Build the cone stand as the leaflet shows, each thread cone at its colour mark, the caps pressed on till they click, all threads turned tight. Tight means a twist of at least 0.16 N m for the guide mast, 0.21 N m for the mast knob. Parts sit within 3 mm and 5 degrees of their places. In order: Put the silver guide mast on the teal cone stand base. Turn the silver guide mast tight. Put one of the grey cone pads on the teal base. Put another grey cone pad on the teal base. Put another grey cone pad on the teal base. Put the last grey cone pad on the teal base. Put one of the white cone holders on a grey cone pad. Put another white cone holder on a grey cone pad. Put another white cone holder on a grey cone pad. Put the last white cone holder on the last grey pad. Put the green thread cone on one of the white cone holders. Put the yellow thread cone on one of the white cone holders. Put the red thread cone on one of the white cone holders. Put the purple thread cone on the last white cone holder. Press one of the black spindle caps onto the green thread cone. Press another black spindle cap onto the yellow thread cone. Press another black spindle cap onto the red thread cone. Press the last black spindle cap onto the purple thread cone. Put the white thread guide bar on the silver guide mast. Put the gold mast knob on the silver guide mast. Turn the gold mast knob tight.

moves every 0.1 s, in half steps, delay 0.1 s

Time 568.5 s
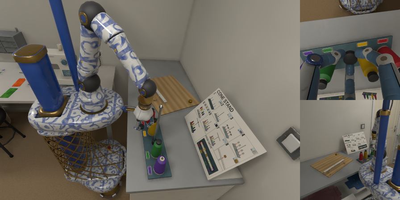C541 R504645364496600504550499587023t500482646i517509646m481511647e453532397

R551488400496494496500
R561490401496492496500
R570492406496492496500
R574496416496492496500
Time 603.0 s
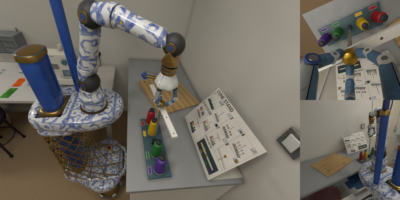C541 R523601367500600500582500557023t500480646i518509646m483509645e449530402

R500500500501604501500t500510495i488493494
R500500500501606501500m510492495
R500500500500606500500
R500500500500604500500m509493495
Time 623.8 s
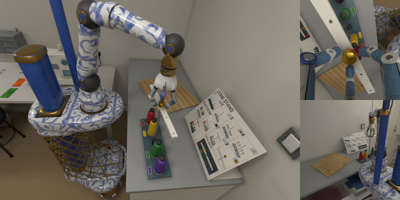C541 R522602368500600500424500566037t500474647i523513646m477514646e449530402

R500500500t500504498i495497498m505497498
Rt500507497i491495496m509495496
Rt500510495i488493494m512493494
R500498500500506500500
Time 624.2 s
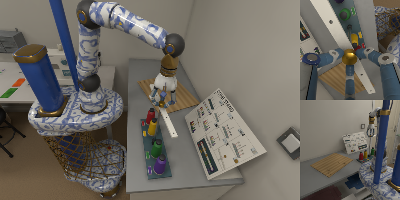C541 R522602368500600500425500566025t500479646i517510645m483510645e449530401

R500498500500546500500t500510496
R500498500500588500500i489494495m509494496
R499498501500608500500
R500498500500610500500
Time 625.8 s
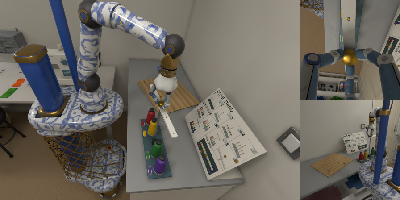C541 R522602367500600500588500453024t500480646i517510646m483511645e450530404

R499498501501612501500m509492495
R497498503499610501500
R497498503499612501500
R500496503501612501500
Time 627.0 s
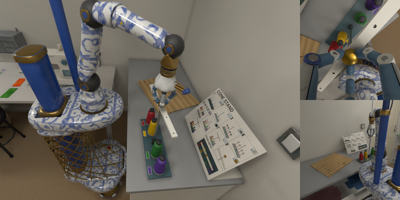C541 R522602367500600500401500485024t500479646i517509646m483510645e450530405

R501496501501564501500
R501496501500524500500
R500496500500504500500
R499496501
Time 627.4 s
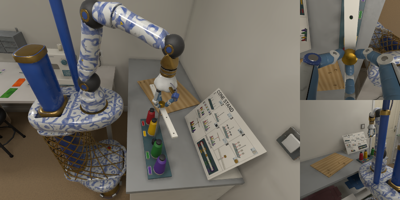C541 R522602368500600500403500524024t500479646i517510646m483509645e450530405

Rt500507497i492495496m507494496
R500496500500498500500t500502499i497498499m502498499
R501496501500490500500t500499500i501500500m500501500
R501498501500454500500t500499500i501501500m499501500
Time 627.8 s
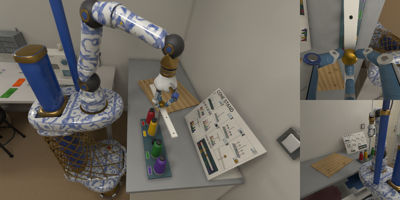C541 R522602368500600501402500521026t500478646i518511646m482510646e451530405

R500498500499416499500t500498500i501501500m499501500
R500500500499400499500t500498500i502500500m498501500
R500500500500398500500t500496500i504501499m496502500
R500500500500396500500i505502500m496503500
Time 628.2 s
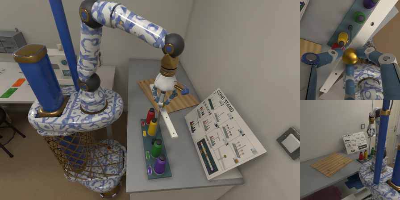C541 R522602368500600500411500454032t500475646i520512646m480511646e450530405

R499500499501396499500t500497500
R499500501501396499500m498502501
R500500500500394500500
R500500500499396499500
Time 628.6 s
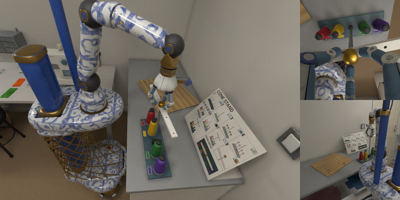C541 R522602368500600500469500405039t500472646i524514646m476514646e450530404

R500500500500396497500
R499498499501396499500
R500498500500396500500
R500500500500398500500
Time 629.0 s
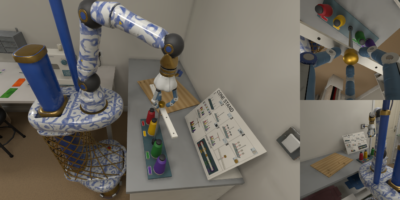C541 R522602368500600500544500410039t500472646i524514646m476514647e450530404

R500500500500398500500
R500500500499396499500
R500500500499396499500
R500500500500396500500
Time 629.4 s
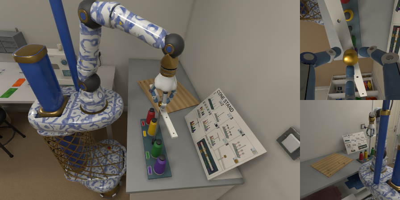C541 R522602368500600500594500466039t500472646i524514646m476514647e449530403

R500500500500396500500
R500500500500396500500
R500498500500396500500
R500498500500396500500
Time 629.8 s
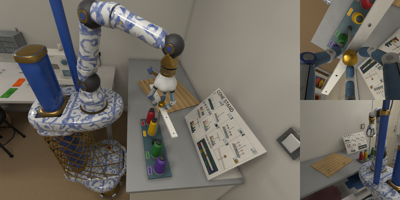C541 R522602368500600500591500542039t500472646i524514646m476514647e450530403

R500500500500396497500
R500500500500396497500
R500500500500396500500
R500500500500396500500
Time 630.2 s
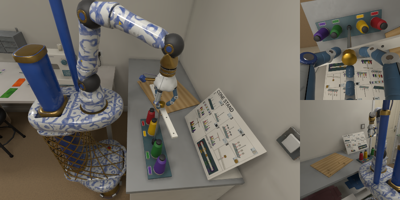C541 R522602368500600501536500593039t500472646i524514646m476514647e449530402

R500500500499396499500
R500498500499396499500
R500500500500404500500
R500502500500438500500
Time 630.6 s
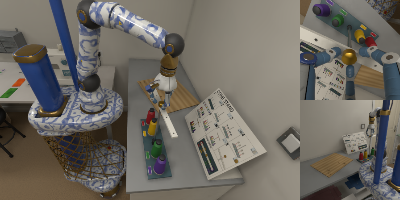C541 R522602368500600500462500592039t500472646i524514646m476514647e449530402

R500502500
hold
hold
R500500500500500500500t500502500i498499500m502498500
Rt500508500i494496500m507495500
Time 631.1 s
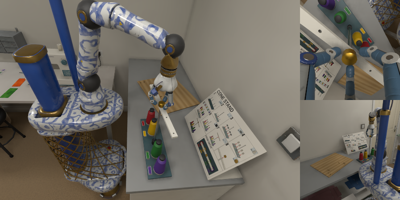C541 R522602368500600500453500588039t500473646i524514646m477514647e449530402

Rt500504500i498498500m502498500
Rt500505498i493496498m507496497
Rt500510496i486492494m514492493
Rt500516493i480488489m521488489
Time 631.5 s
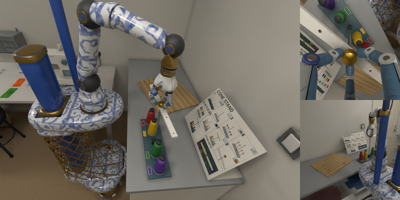C541 R522602368500600500453500588025t500479646i517510645m483510645e449530402

R500498500500508500500t500511496i489493494m513493494
R499498499500544500500i489493494m512493494
R499498499500582500500m512492494
R500498500500600500500t500512495i487493493m513490493
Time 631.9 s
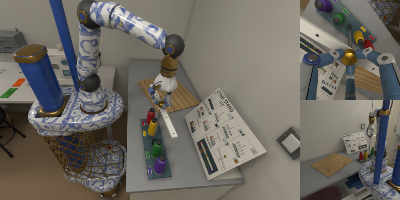C541 R522602368500600500482500598023t500479646i517509645m484510645e449530402

R499498501501604501500t500513494i485491492m515489491
R497498500501604501500t500515492i483490490m517488489
R499498499500606503500
R497498500499606501500t500515493
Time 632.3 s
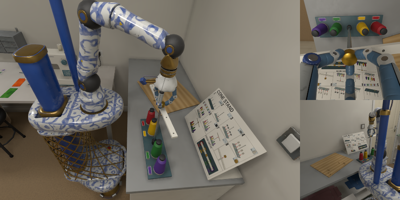C541 R522603368500600500557500582023t500480645i516510645m484510645e449530402

R497498500500604500500
R497498500501604501500
R497498500501604501500
R499498501501604501500
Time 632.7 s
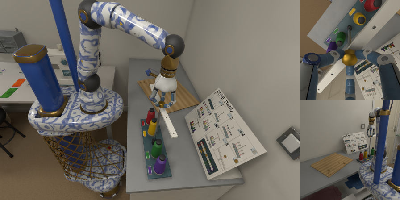C541 R522603367500600500598500519023t500480645i516510645m484510645e450530403

R497496503500606500500
R497496503500606500500
R496498502501600501500
R499498501501580501500
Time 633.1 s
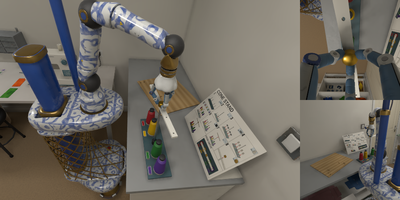C541 R522603367500600500583500445023t500480645i516510645m484510645e450530404

R499496501500560500500i484488490m517486489
R497496503500550500500
R497496503500548500500
R497496503501548501500
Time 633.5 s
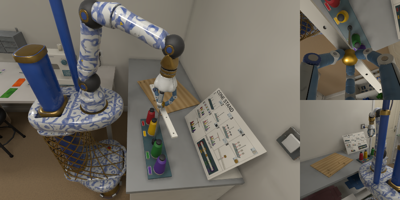C541 R522603367500600500554500416023t500480645i516510645m484510645e450530404

R497496503501548501500
R499496504500548500500t500514493m516486490
R499496504500548500500
R499496504500546500500
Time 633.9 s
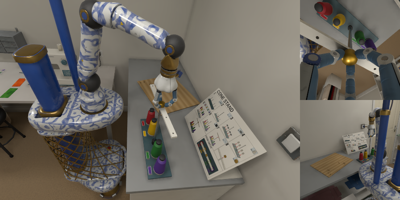C541 R522603367499600500521500402023t500480645i517510645m484510645e450530404

R499496504500548500500
R499496504501548499500
R500496503501546499500i482490490m514484490
R500496503500534500500
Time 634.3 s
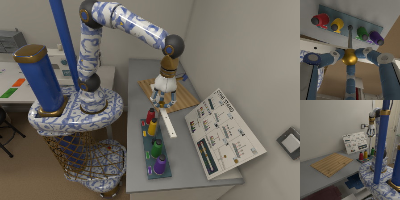C541 R522603367500600500486500401023t500480645i518508645m485511645e450530404

R499500501500496500500
hold
hold
hold
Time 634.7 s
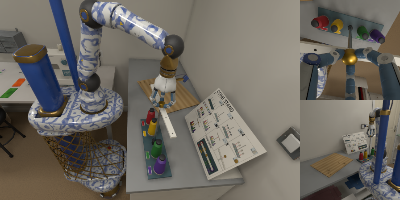C541 R522603367500600500487500401023t500480645i517509645m485510645e450530404

Ri481492490m513484490
Rt500516492i480491488m515483489
R500498503500500500500t500518491i477489486m517482487
R500498503500504500500t500519490m518481486
R500498503500510500500
R500498503500514500500
R500498503500518500500
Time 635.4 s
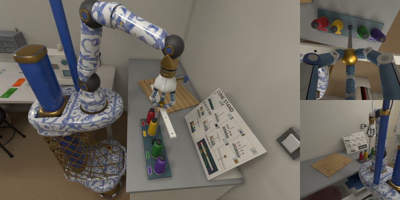C541 R522603367500600500480500402022t500480645i517508645m485510645e450530404

R499498501500520500500
R500498500500516500500
R501498501500510500500i476490486m517480487
R500498503500508500500
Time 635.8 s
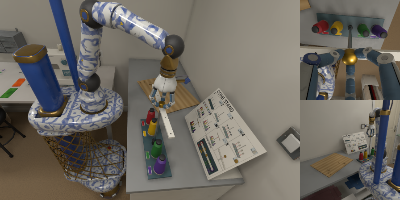C541 R522603367499600500470500405022t500480645i517508645m485510645e451530405

R500498503500508500500
R501498501501508499500
R501498501501508499500
R500498500500508500500
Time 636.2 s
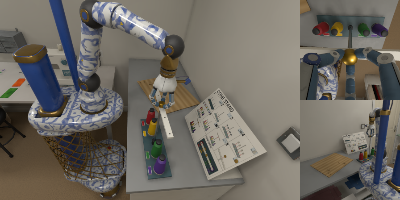C541 R522603367500600501465501406022t500480645i517508645m485510645e451530405

R500500500500498500500i475491486m516479486
hold
hold
R501500501500502500500
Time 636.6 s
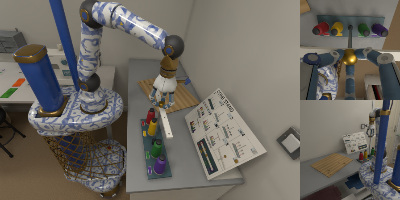C541 R522603367500600501466500406023t500480645i517509645m484510645e451530404

hold
Rt500514493i481493490m515488491
Rt500505498i493498497m505494497
Rt500499500i501500500m499500500
Rt500499500i501501500
R500500500t500498500i501501500m498499500
Rt500498500i501501500m498500500
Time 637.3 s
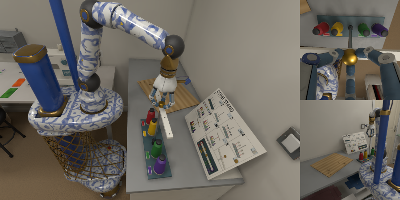C541 R522603367500600501465500406028t500477646i520510645m482511646e451530404

Rt500494500i505503500m494502500
Ri505504500m493504500
Rt500496501i505504501m494503501
Rt500498501
R500496500m498501501
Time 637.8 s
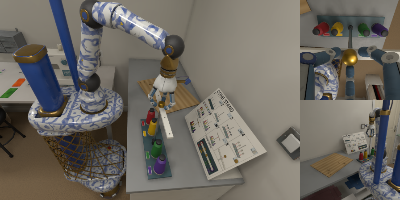C541 R522603367500600501465500406041t500471646i525514646m475514646e451530404

R500478500t500499500
R496460499
R484456496
R469460492
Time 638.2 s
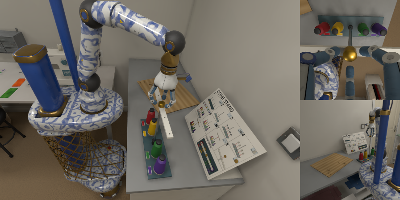C541 R521597367500600500465500406043t500470647i525514646m474515647e449530405

R444464486
R425468481
R412474480501500501500
R409476483
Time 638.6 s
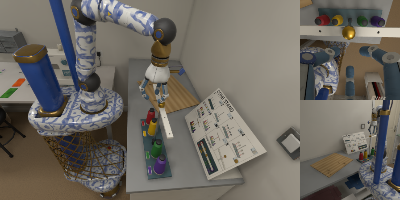C541 R508590364500600501465501406043t500470647i526514646m474515647e437528407

R409480491500500503500
R415484499
R429488505499500501500
R449492507
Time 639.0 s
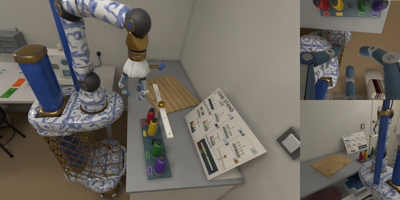C541 R490586363500600501465501406043t500470647i526514646m474515647e423528411

R475496506
R493500502500500500500
hold
hold
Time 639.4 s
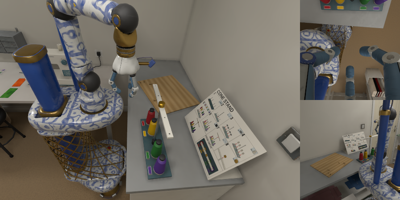C541 R485585364501600500465500406043t500470647i526514646m474515647e419528412

hold
hold
hold
hold
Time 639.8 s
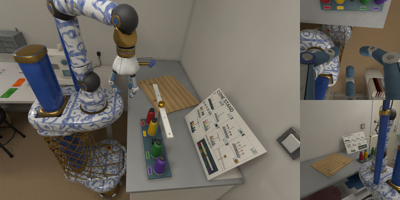C541 R485585364500600500465500406043t500470647i526514646m474515647e419528412

hold
hold
hold
hold
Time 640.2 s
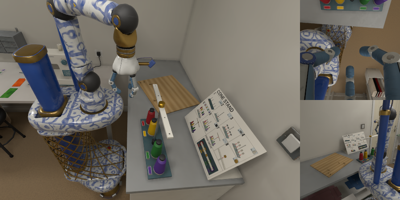C541 R485585364500600500465500406043t500470647i526514646m474515647e419528412

done
